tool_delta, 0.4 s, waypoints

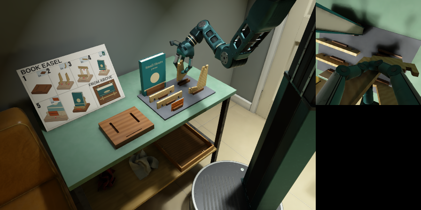R 101 604 1032, -24 97 -6, 89 24 38, 3, tips 0 -5 152, 6 4 151, -15 9 151. Base. Camera 1526, -2 63 77, 100 3 0

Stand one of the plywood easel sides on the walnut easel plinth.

R454468497480526439513t500521486i475486479m524486484 B500500500
